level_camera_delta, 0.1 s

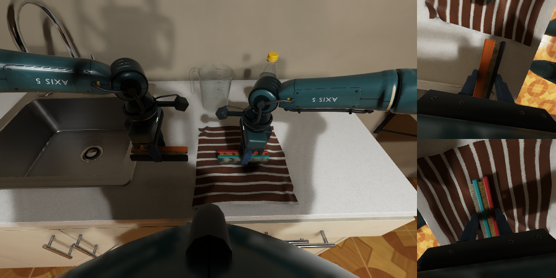R 103 457 353, -9 100 1, 1 -1 100, 37. L -129 404 324, 8 100 0, -1 0 -100, 38. Base. Head 0 48. Camera 1403, 0 74 67, 100 0 0

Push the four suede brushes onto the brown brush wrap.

R500505500500500500495 L501500501500500500496 B500500500 E500500
